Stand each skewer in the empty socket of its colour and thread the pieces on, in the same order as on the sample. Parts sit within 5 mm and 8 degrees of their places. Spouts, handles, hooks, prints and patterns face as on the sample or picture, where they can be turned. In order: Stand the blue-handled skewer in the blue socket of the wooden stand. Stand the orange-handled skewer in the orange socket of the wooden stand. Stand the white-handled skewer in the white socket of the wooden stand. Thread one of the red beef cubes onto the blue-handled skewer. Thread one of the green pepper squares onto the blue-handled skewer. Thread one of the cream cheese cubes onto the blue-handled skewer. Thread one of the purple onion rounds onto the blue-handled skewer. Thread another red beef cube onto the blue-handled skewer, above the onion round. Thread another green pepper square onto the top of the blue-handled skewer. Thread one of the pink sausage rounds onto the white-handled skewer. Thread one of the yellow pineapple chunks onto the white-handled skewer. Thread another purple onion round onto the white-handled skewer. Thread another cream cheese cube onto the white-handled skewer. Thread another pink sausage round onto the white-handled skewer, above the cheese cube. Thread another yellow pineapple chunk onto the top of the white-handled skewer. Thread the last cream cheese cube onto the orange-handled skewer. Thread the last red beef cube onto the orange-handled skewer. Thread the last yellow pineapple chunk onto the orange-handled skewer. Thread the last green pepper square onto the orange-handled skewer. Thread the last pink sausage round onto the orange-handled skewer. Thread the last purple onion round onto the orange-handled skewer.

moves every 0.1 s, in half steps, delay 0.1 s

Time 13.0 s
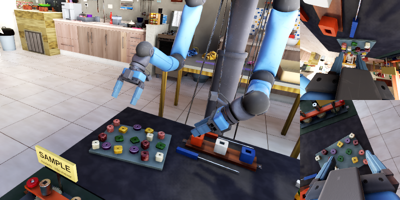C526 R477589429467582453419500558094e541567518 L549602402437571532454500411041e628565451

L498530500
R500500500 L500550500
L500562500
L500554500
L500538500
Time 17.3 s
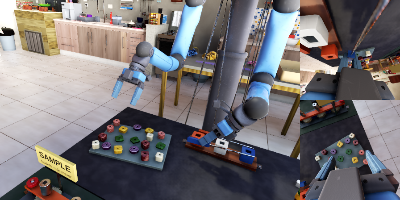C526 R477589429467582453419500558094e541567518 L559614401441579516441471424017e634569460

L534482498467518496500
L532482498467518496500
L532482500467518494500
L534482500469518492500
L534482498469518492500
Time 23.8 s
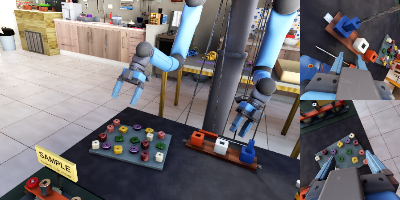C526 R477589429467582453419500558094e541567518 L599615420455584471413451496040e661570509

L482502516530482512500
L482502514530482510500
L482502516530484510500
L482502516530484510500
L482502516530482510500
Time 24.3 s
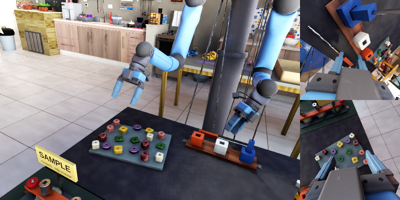C526 R477589429467582453419500558094e541567518 L594616424449585487421448467040e658571505

L482502516531482508500
L482502516531484506500
L482502516531484506500
L482500514531484506500
L484500514531484506500
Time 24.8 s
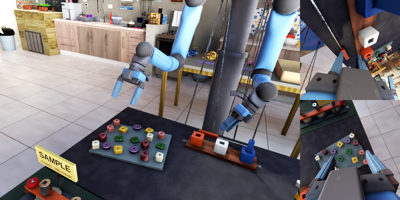C526 R477589429467582453419500558094e541567518 L589616429444583503432457441040e656572500

L484502516531484504500
L482502516533484504500
L482500516533484504500
L482500516533484502500
L482500516533484502500
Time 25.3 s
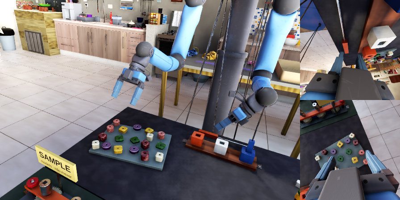C526 R477589429467582453419500558094e541567518 L584617433440578519444476420040e654573495

L484500516532486500500
L486500514530488500500
L487498510522490499500
L493500507514494500500
L497500504
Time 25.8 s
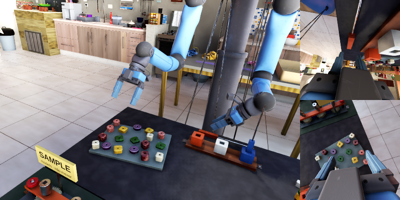C526 R477589429467582453419500558094e541567518 L580617437437571531454498411040e652574491

L500498502502498500500
hold
L500500500500500500500
L500502500
L500510502
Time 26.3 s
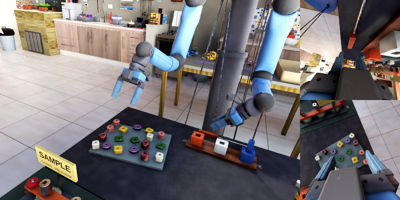C526 R477589429467582453419500558094e541567518 L580617437437571532455500411040e652574491

L502522502
L502534502
L500540502
L500540502
L500536500
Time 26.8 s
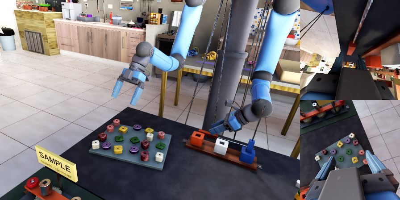C526 R477589429467582453419500558094e541567518 L580625438437571532455500411040e652574491

L500528498
L500520500
hold
hold
L502500500500500500460
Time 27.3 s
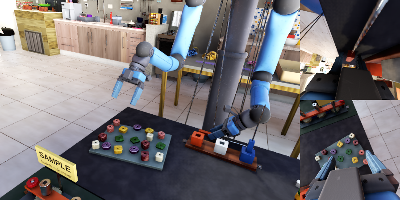C526 R477589429467582453419500558094e541567518 L580631437437571532455500411040e651574490

hold
L500500500
hold
hold
hold
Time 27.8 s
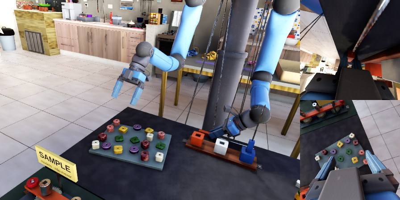C526 R477589429467582453419500558094e541567518 L580631437437571532455500411017e651574490

hold
hold
L500482500
L500462500498502500500
L496446499490504501500
L493440495484508500500
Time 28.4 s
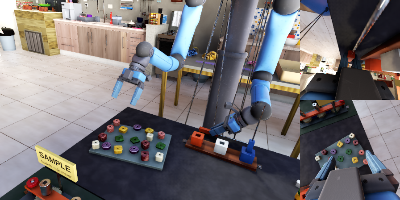C526 R477589429467582453419500558094e541567518 L580625437437571531454499411017e651574490

L491452493476512499500
L489472491470514500500
L487484490466516500500
L487484490466516500500
L489484489466516498500
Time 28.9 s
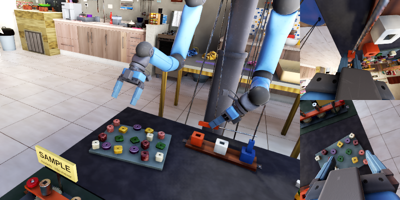C526 R477589429467582453419500558094e541567518 L577616435440578519444476421017e653573492

L489484489467516498500
L487484490467518496500
L487482490467518496500
L489482489467518494500
L489484489467518494500
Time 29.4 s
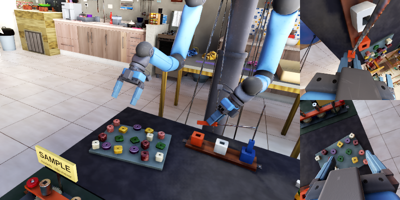C526 R477589429467582453419500558094e541567518 L574611432444583503431456442017e655573493

L489484489469518494500
L489482489469516492500
L487482490468516490500
L487482490468518490500
L489482489468518490500
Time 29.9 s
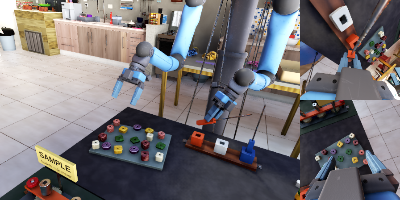C526 R477589429467582453419500558094e541567518 L570607429450585485420448470017e656573492

L489482489468518490500
L489482489470518488500
L489480489470518488500
L489482491470518486500
L489486489470518486500
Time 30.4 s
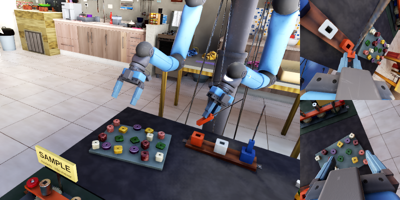C526 R477589429467582453419500558094e541567518 L567602426455584469412453500017e656573490

L487490490472518483500
L489494489472516483500
L489496489472516483500
L489500491472516483500
L489504491473516481500
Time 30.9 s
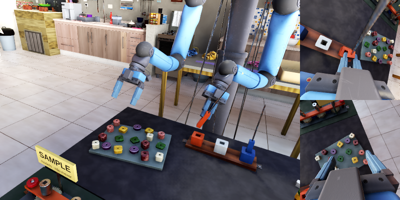C526 R477589429467582453419500558094e541567518 L564600423461579453408470525017e655574488

L489506489473516479500
L489508491473516479500
L489508491475514481500
L491506493482510486500
L496504497489506491500
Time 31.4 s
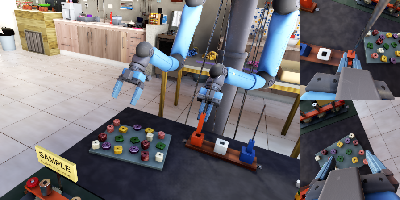C526 R477589429467582453419500558094e541567518 L560602421468572439410496543017e653574486

L498500498493504495500
hold
hold
hold
L502508500
L502516500
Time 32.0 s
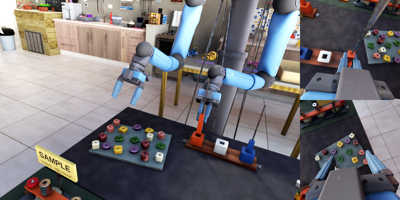C526 R477589429467582453419500558094e541567518 L560602420468571437411500545017e652574486

L502520500
L500522500
L500526500
L500530502
L500534500
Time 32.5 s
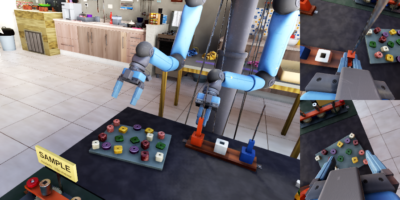C526 R477589429467582453419500558094e541567518 L560608420468571437411500545017e653574486

L500532500
L502526500
L502518502
hold
L500504502
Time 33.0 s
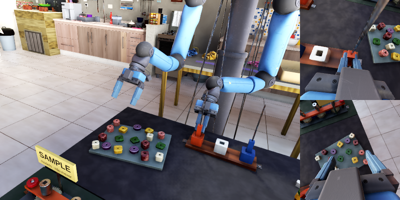C526 R477589429467582453419500558094e541567518 L560616420468571437411500545017e653574486

hold
hold
L500504500502500500523
hold
hold
hold
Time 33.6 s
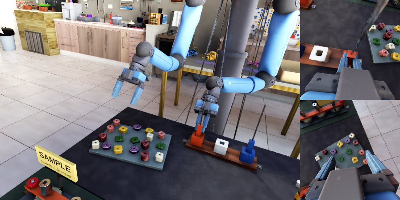C526 R477589429467582453419500558094e541567518 L560616420468570437411500545022e653574486

L500500500
hold
L505496509
L511492525
L523490539502498502500
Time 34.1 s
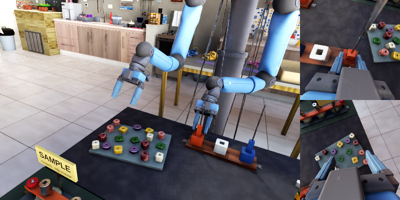C526 R477589429467582453419500558094e541567518 L561616422468571437411500545040e654574486

L538486548504496501500
L553490538511494505500
L565496506519488510500
L574502482526484511500
L577502472528482511500
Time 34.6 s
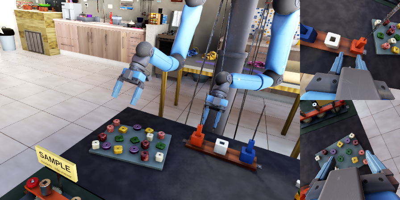C526 R477589429467582453419500558094e541567518 L574614428469576443408491538040e666572491

L579502470530480510500
L579502470530478510500
L579502470528478511500
L579504470527478509500
L579504468529478506500
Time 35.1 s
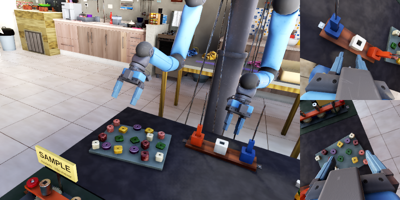C526 R477589429467582453419500558094e541567518 L596614420470586460405474515040e666570503

L576502460529478504500
L571504453529476504500
L567504443529476502500
L564504435529476502500
L559506428528476500500
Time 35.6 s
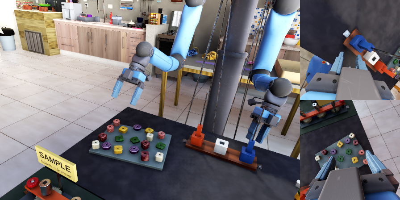C526 R477589429467582453419500558094e541567518 L615615407472594479406469486040e653573498

L559506424528476500500
L559504424528474498500
L557504424528474496500
L557504424528476496500
L557502424528476496500
